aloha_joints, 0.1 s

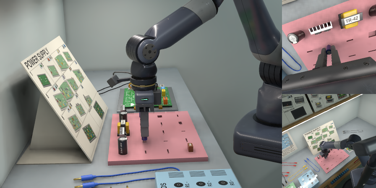R joints -59 41 75 0 64 26, 319 435 46, 0 0 -100, 55 -84 0, 15. Torso joints 455. Camera -205 1293 453, 50 -81 -29, -85 -52 -3
[-1.034, 0.713, 1.314, -0.004, 1.110, 0.457, 0.13, 0.455]

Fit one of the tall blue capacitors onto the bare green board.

[-1.020, 0.673, 1.303, -0.004, 1.162, 0.416, 0.00, 0.455]
